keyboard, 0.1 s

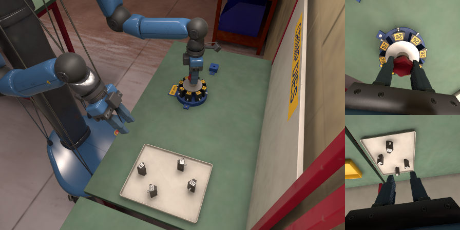R -140 586 440, 51 85 -15, 28 0 96, 34. L 86 694 765, 0 100 0, 9 0 -100, 38. Camera 800, 0 78 63, 100 0 0

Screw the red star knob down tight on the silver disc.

L> e1 z12
